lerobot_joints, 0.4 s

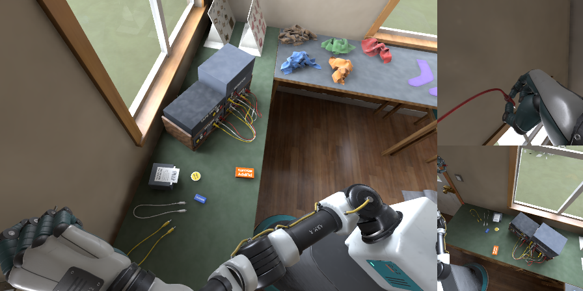R joints 89 14 51 -75 -60 19, 582 -535 745, 5 -93 -36, 41 -31 85, 2, tips 17 34 106, 18 57 107, 6 45 63, -10 43 56, -22 42 51. Torso joints 345. Base. Camera 429 -353 1054, -33 -35 -88, -77 63 3
{"j1.pos": 89.4, "j2.pos": 13.7, "j3.pos": 51.1, "j4.pos": -74.8, "j5.pos": -60.3, "j6.pos": 19.1, "grip.pos": 2, "thumb_x.pos": 17.1, "thumb_y.pos": 34.3, "thumb_z.pos": 106.2, "index_x.pos": 18.4, "index_y.pos": 57.5, "index_z.pos": 107.5, "middle_x.pos": 6.3, "middle_y.pos": 45.3, "middle_z.pos": 62.9, "ring_x.pos": -10.0, "ring_y.pos": 43.5, "ring_z.pos": 55.6, "little_x.pos": -22.1, "little_y.pos": 42.1, "little_z.pos": 50.6, "t1.pos": 344.9, "forward.pos": 0.0, "left.pos": 0.0, "turn_left.pos": 0.0}

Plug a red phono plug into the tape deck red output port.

{"j1.pos": 89.6, "j2.pos": 14.4, "j3.pos": 49.9, "j4.pos": -74.5, "j5.pos": -59.8, "j6.pos": 20.0, "grip.pos": 0, "thumb_x.pos": 17.9, "thumb_y.pos": 40.5, "thumb_z.pos": 103.3, "index_x.pos": 19.4, "index_y.pos": 51.5, "index_z.pos": 103.7, "middle_x.pos": 6.3, "middle_y.pos": 44.5, "middle_z.pos": 62.5, "ring_x.pos": -10.1, "ring_y.pos": 43.7, "ring_z.pos": 55.6, "little_x.pos": -21.4, "little_y.pos": 42.2, "little_z.pos": 51.3, "t1.pos": 344.9, "forward.pos": 3.3, "left.pos": 78.6, "turn_left.pos": -11.4}
